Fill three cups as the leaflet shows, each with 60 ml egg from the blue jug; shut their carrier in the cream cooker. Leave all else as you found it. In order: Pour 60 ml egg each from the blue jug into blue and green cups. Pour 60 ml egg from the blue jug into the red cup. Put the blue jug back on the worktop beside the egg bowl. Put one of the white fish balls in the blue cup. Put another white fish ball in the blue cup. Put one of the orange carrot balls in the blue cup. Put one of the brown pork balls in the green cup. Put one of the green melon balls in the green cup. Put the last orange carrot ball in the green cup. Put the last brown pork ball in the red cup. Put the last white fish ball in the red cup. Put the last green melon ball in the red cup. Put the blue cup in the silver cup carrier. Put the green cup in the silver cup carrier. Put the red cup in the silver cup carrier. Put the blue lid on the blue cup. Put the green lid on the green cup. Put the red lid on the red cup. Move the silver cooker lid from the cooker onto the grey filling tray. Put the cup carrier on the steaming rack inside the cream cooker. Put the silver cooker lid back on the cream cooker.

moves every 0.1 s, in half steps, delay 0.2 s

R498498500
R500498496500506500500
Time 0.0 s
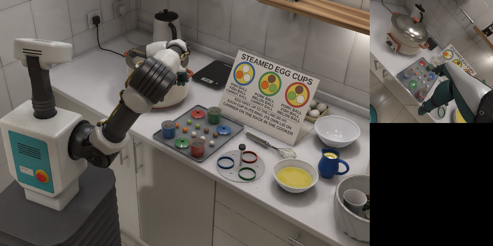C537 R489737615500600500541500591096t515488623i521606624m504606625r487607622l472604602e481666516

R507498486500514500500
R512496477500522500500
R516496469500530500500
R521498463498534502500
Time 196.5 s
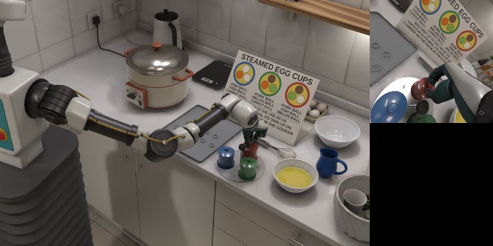C537 R565792611500600500554500584021t515529624i524565625m506566625r490542557l478541551e482749554

Rt500493500r500500504l500500503
Rt500493500r500500502
Rr500500502
R494494496t500493500l501500501
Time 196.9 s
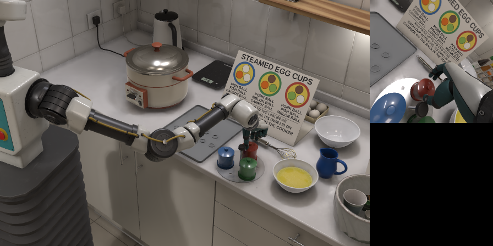C537 R565792612500600500554500584050t515516624i524581625m506581625r490541563l478540556e482749554

R494474496r500500501
R494450496t501494500
R490430505t501497500l500499501
R481424519500498500500t500502500
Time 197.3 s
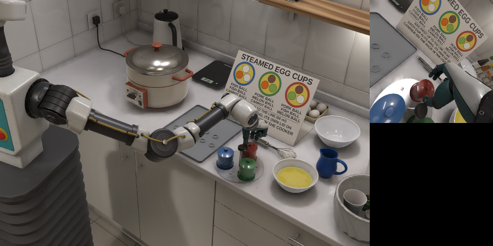C537 R565791611500600500554500584055t514512624i524581625m506581625r490541565l478540558e482749553

R463434544500494500500t500503500
R443454566500490500500t500503500l501500501
R432464580500490502500
R432464582500490500500
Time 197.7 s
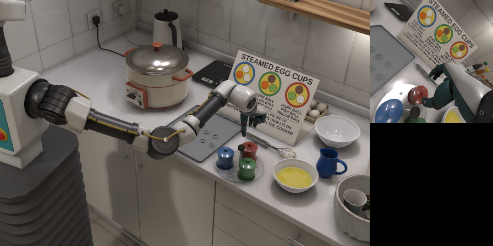C537 R561777616500600500552500585056t515510624i524581625m506581625r490540566l478539559e483746553

R430464581500488500500
R430466581500488500500
R430464581500488500500
R430464581500490502500
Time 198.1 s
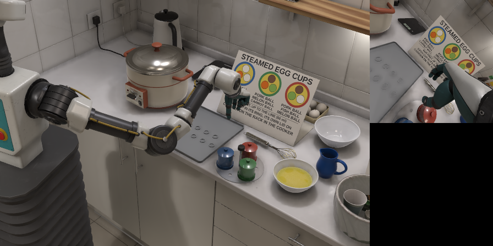C537 R547770633500600500545500589054t515512624i524581625m506581625r490541566l479539560e481751563

R430464581500490500500
R430464583500488500500
R430464581500488500500
R432464580500490500500
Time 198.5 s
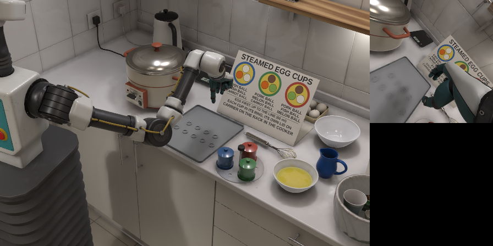C537 R532763651500600500538500593054t515512624i524581625m506581625r490541566l479539560e475755580

R430464581500490500500
R430464581500488500500
R430464581500488500500
R432464580500488500500
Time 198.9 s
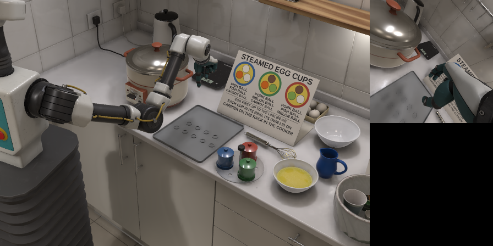C537 R518756668500600500530500595054t515512624i524581625m506581625r490541566l479539560e467753599

R432464580500490500500
R430464579502490500500
R430464579502488500500
R430464579500488498500
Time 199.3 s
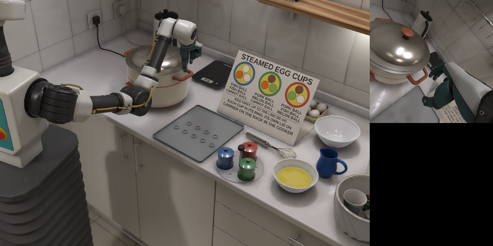C537 R504749686499600499522501598054t515512624i524581625m506581625r490541566l479539560e456746616

R430464579500490498500
R430464581500490500500
R435464578502490500500
R435466574502490500500
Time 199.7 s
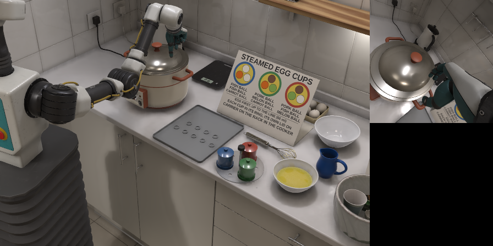C537 R489742703500600499514501599054t515512624i524581625m506581625r490541566l479539560e446735628

R446472558502492498500
R459478545502494498500
R478486525
hold
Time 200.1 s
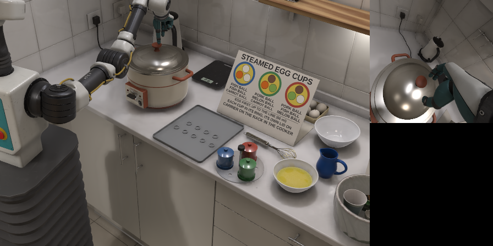C537 R476736719500600499506501600054t515512624i524581625m506581625r490541566l479539560e438719634

hold
R498498498500500500500
hold
hold
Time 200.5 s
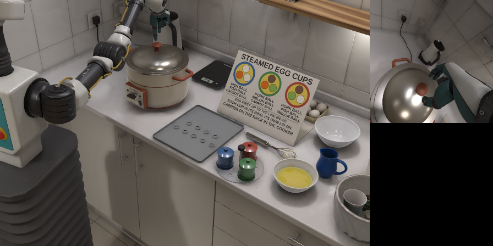C537 R474735722500600500505500600054t515512624i524581625m506581625r490541566l479539560e436714635

hold
hold
R496498496
hold
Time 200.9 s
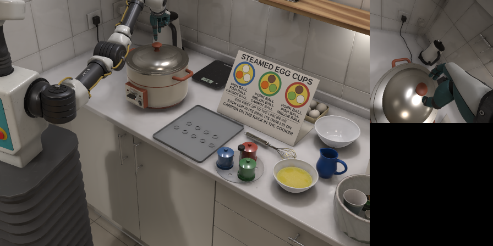C537 R474735723500600500505500600054t515512624i524581625m506581625r490541566l479539560e436714635

R496498496
hold
hold
hold
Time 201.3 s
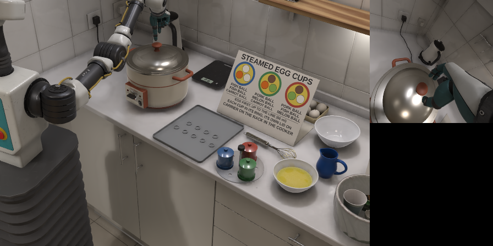C537 R474735722500600500505500600054t515512624i524581625m506581625r490541566l479539560e436715635

R496522498
R496546498
R498558500
R498544500
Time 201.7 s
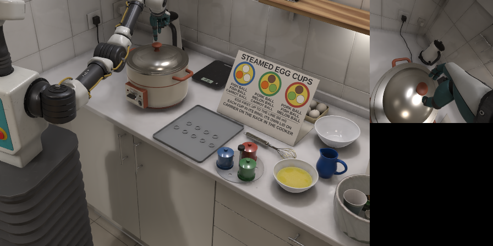C537 R474736722500600500505500600054t515512624i524581625m506581625r490541566l479539560e436717635

R496526498
hold
hold
hold
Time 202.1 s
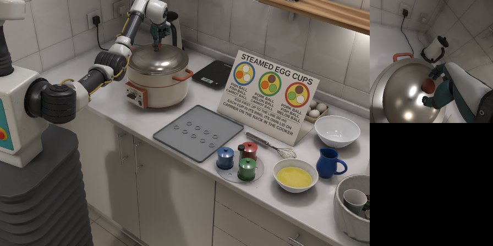C537 R474747722500600500505500600054t515512624i524581625m506581625r490541566l479539560e436724634

Rt500506500i500494500m500495500
Rt500512500i500488500m500489500
Rt500512500i500488500m500489500
Rt500510500i500489500m500489500
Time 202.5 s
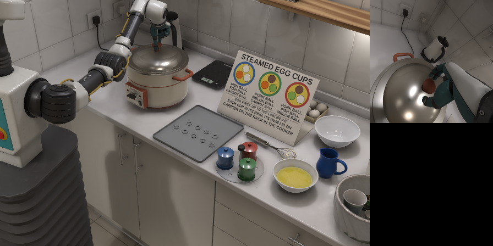C537 R474747722500600500505500600052t515513624i524580625m506580625r490541566l479539560e436724634

Rt500502500i499499500m500500499
Rt501510498i499497499m500498498r500500498l500500498
Rt501518496i498494498m500495497r500500497
Rt502518496i499492498m500493498r500500497l501500497
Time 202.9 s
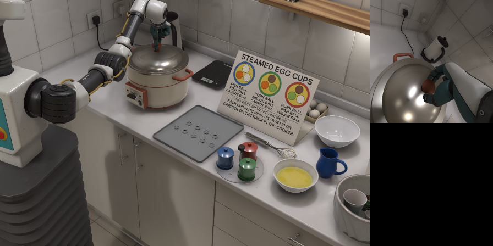C537 R474747722500600500505500600038t515518625i524571626m506571626r490541566l479539560e436724634

R496492500t502519496i499489498m500490498r500500497
R496476500r500500497l501500498
R496460498502498500500r500500497l500500498
R496452498r500500497l500500498
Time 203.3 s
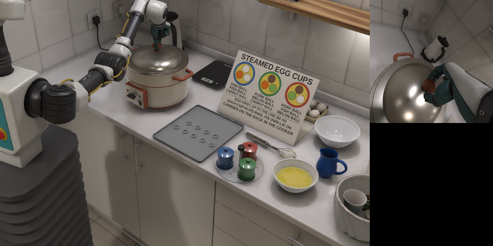C537 R474747722500600500505501600036t515521624i524572625m506572625r490540562l479539556e436724634

R496456496
R494470496r500501497l500501498
hold
hold
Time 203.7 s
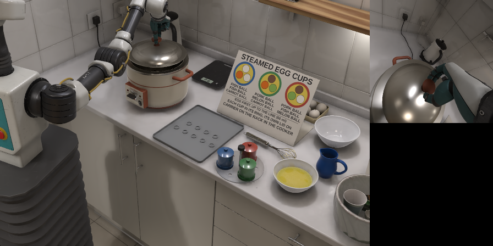C537 R474739722500600500504500600036t515521624i524572626m506571625r490540559l479540554e436719635

Rr500501499l500501499
hold
R496494498
R505494488r499501499l500501499
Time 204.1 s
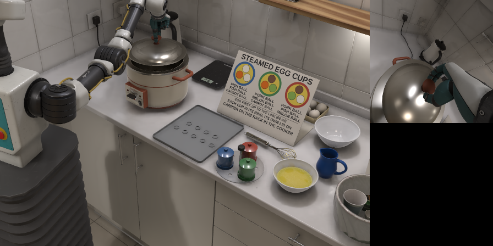C537 R474738722500600500504500600036t515521624i524572626m506571625r490541557l478541552e436718635

R520494473
R539494455500502498500
R556494438
R567494424500504500500
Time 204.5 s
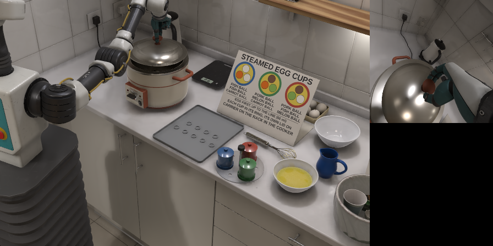C537 R476738720500600500504500600036t516521624i524572626m506572625r490542556l478542551e438720634

R570494421
R572494419500504500500
R572494421
R574494419498504500500
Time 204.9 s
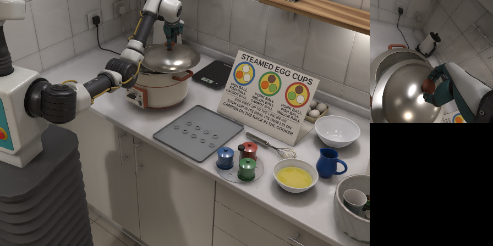C537 R490738706500600501506499600036t516521624i524572626m506571625r490542556l478542551e447729628

R574492419
R574492417500504500500
R570494419
R564496416498502500500
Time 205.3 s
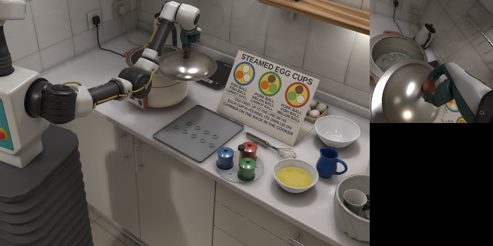C537 R507738689500600500509500600036t516521624i524572626m506571625r490542556l478542551e459733619

R554496415498504500500
R537498426
R522500441500502500500
R513502451
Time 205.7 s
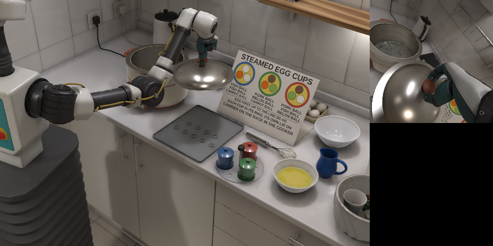C537 R522738671500600500511500599036t516521624i524572626m506571625r490542556l478542551e470735607

R511506451500502500500
R503526450
R493556451500504500500
R483582461
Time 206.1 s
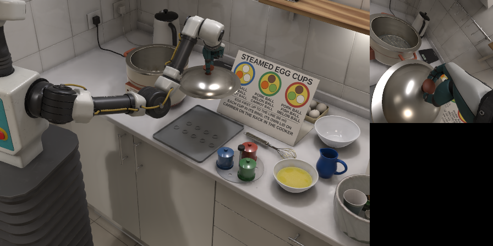C537 R527739659501600500513500599036t516521624i524572626m506571625r490542556l478542551e475739597

R473594478500504500500
R466600492
R462600495500502502500
R466598496500504502500
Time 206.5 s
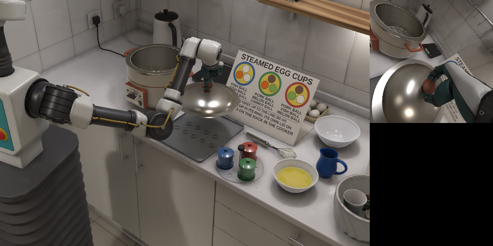C537 R524756651501600500516500599036t516521624i524572626m506571625r490542556l478542551e477752580

R474592494
R482576497
R490554497
R496532498
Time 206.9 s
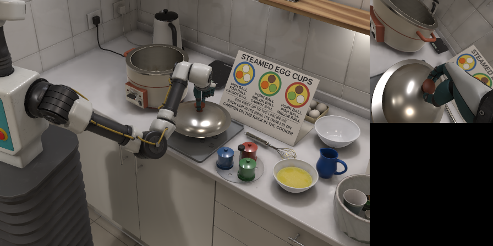C537 R518778651500600500518500598036t516521624i524572626m506571625r490542556l478542551e471764570

hold
R496498500
R496494500500500498500
Rt500519495r500501500
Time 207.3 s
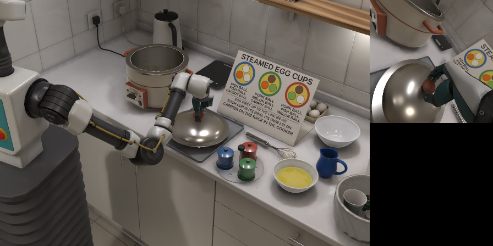C537 R517787650500600500518500598036t516521624i524572626m506571625r490542556l478542551e469767568

hold
hold
hold
R498492502
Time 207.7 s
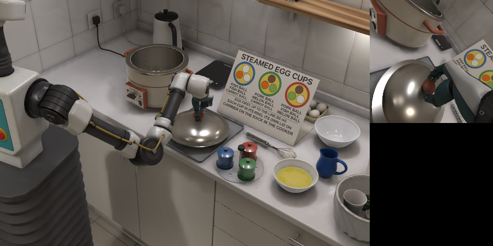C537 R517787651501600500518500598036t515521624i524572626m506572625r490543556l478542551e469768568

hold
hold
hold
R496496498
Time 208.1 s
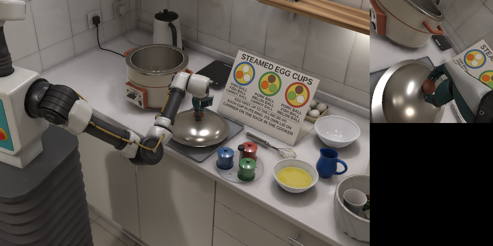C537 R517787651501600500518500598036t515521624i524572626m506572625r490543556l478542551e469768568

R496500498
R496504500
R496506500
R496504500
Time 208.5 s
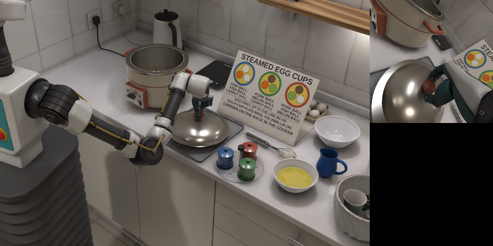C537 R517787651501600500518500598036t515521624i524572626m506572625r490543556l478542551e469768568

R496504500t502519496
R496504500
R496504500
R498504500
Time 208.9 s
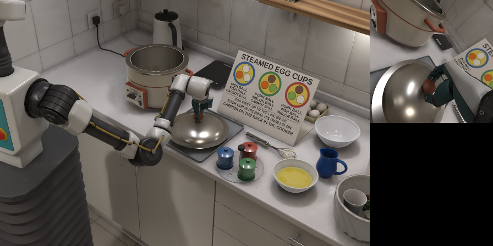C537 R517790651500600500518500598036t515521624i524572626m506572625r490543556l478542551e468768568

R498504500
R496504500
R496504498
R496502498500502502500
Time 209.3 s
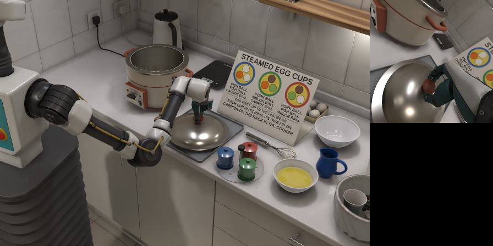C537 R517792651501600500517500598036t515521624i524572626m506571625r490543556l478542551e467769568

R498494500500500500500
R498494500
R498494500500500500500
hold
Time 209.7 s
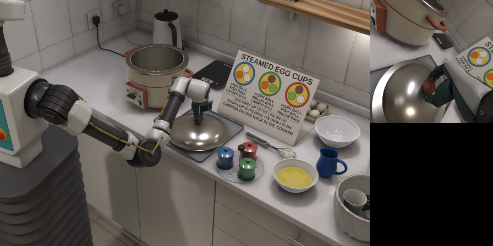C537 R517792651500600500518500598036t515521624i524572626m506571625r490543556l478542551e467769568

hold
hold
R496496498t501513498i499493499m500494499
Rt500503500i500498500m500499500
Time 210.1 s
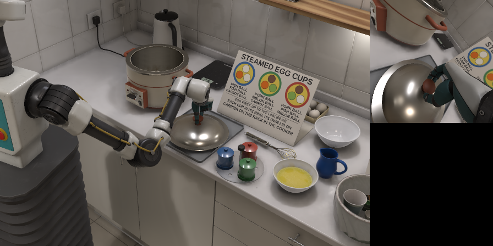C537 R517792651500600500518500598036t515521624i524572626m506571625r490543556l478542551e467769568

Rt500499500i500501500m500501500
Rt500497500i500503500m500503500
Rt500494500i500507500m500507500r500499501l500499501
Rt500492499i499509499m500509499r500498503l501498503
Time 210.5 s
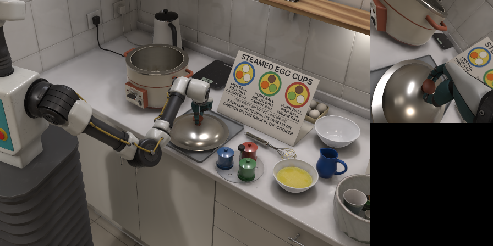C537 R517792651500600500518500598039t515519625i525573626m506573626r490543556l478542551e467769568

Rt500495500i499506500r500497504l501498505
Rm500502500r500499506l500499503
R498490500l500500502
R498466500t500501500r500500502l500500502
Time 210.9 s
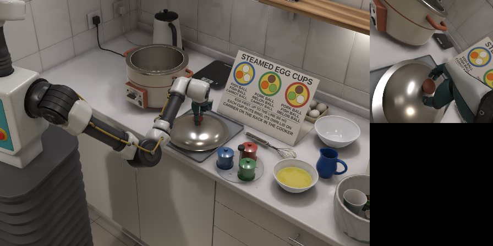C537 R517792651500600500518500598055t515512624i524582625m506581625r490541559l478540554e467769568

R498444496i500499500r500500502
R503432488r500500502l501500502
R514438475500498500500r500500502
R533460450500496500500r500500502l500500501
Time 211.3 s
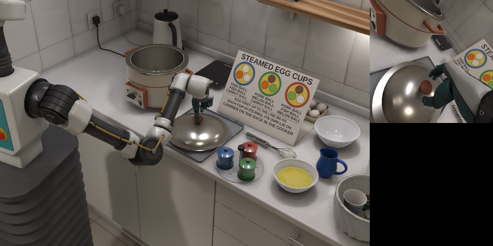C537 R517786651500600500518500598055t515512624i524582626m506581625r490540563l478540557e469767568

R551482427500494500500l500500501
R560492414500494502500
R560492412500494502500
R558492414500494500500l501499501
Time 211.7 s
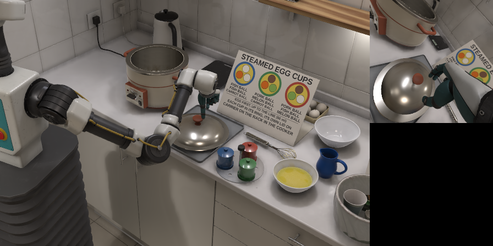C537 R524778641501600500515500599054t515512624i524581626m506581625r490540566l478540558e477758558

R558492414500494500500
R560492414500494500500
R560492414500494500500
R558492414500494500500
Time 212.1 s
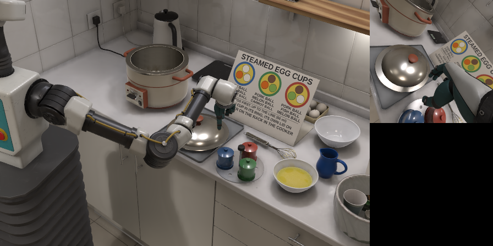C537 R538777622500600500511500599054t515512624i524581626m506581625r490540566l479539560e483743542

R552494421500496500500
R538494440500496500500
R525496460
R509496483
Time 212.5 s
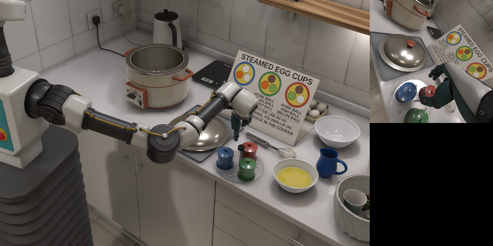C537 R551776605500600500507500600054t515512624i524581626m506581625r490540566l479539560e485734538

hold
hold
hold
hold
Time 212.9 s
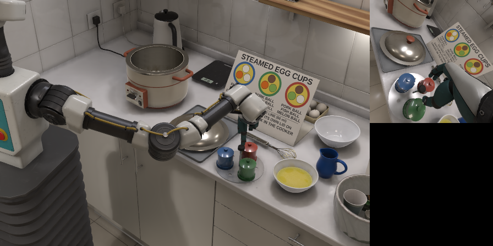C537 R555776599499600500505500600054t515512624i524581626m506581625r490540566l479539560e485734540

hold
R494498500
hold
hold
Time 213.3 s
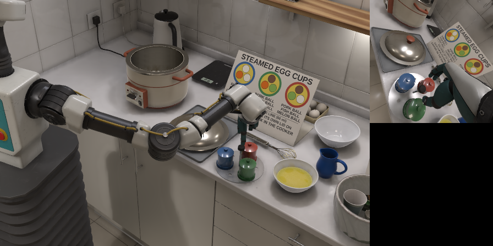C537 R555776599499600500505500600054t515512624i524581626m506581625r490540566l479539560e485734540

R496512498500500498500t500502500i500498500m500497500
R496530496t500503500i500496500m500496500
R496538496t500506499i500497499m500497499r500500499l500500499
R498538496t500504500i500495500m500495500r500499500l500501500
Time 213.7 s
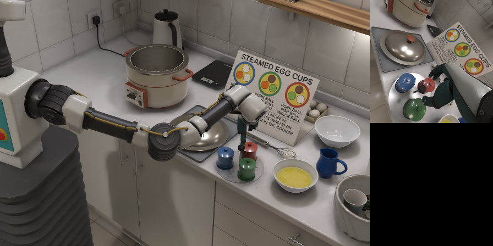C537 R555777599500600500505500600053t515513624i524581626m506580626r490540566l479539560e485735539

R498536498t500504500i500495500m500495500r500499500l500500501
R496534500t500503500i500495500r500500501l500500501
R496530500t500504500i500496500m500497500r500501500
R496528500
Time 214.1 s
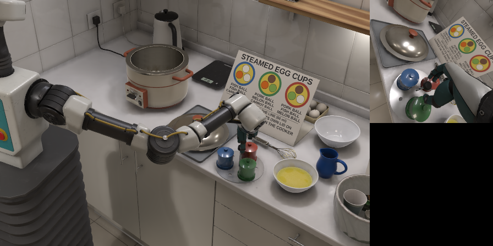C537 R555787599500600500505500600042t515518624i524575626m506574625r490540566l479539560e484738540

R496516500t500501500i500498500
Rt500508499i500495499m500495499r500500498l500500498
Rt500502500i500498500m500498500r500500499l500500499
Rt500507499i500497499m500496499r500500498l501500498
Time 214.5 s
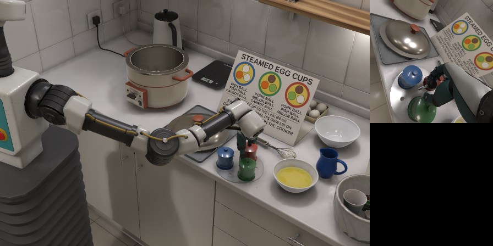C537 R556793599500600500505500600035t515521624i524571626m506571625r490540566l478539560e484741542

Rt500502500i500496500m501496500r500500501l501500501
Rt500502500
Rt500501501i500497501m500497501
Rt500502501i500496501m500496501
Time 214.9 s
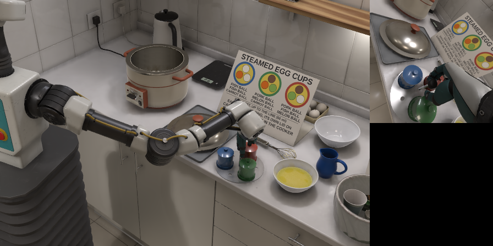C537 R555793599500600500505500600024t515528623i524566625m506567625r490540565l479539558e484741542

Rt500503500i500495500m500495500
Rt500504500i500493499m500494499
Rt500504500i500493499m500494500
Rt500504500i500499500m500495500
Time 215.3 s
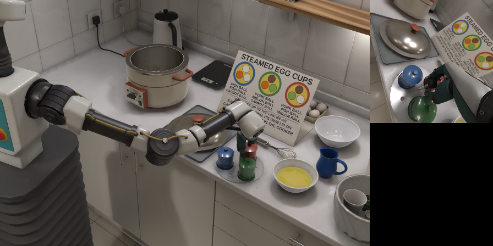C537 R555793599500600500505500600017t515529624i524561626m507562626r490540566l479539560e484741542

Rt499504500m500495500
Rt499504500m500495500
Rt500504500m500496500
Rt501503499i499495499m500499499
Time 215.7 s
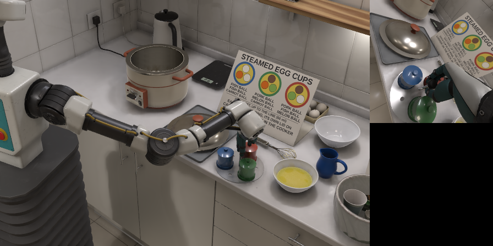C537 R555793599500600500505500600008t515534624i524559626m507555625r490540566l479539560e484742542

Rt501510496i498491497m499496497r500500498l500500498
Rt502517493i498488496m499493495r500500497
R494492500t502518493m499493496r500500497l501500497
R494484500500498500500i498489496r500500497
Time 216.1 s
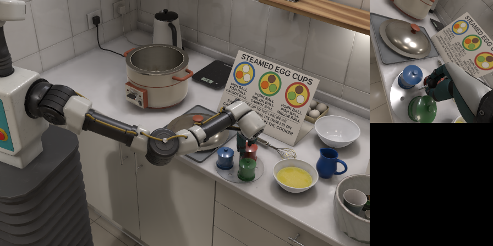C537 R555793599500600500505500600004t515537624i524558626m506552625r490540566l479539559e484742542

R494474500t502516494m500496498r500500497l501500498
R494462500r500500497l500500498
R494456500r500500497l500500498
R492454499
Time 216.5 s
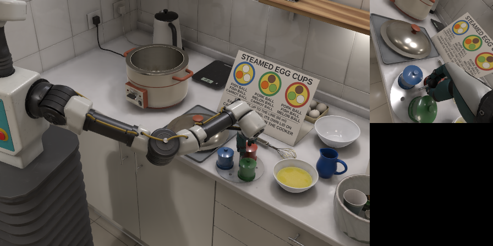C537 R555792599500600500504500600001t515538623i524557625m506550623r490540562l479539556e484741542

R492462497r500501497l500501498
R494476498
hold
Rm499496499r499501499l500501498
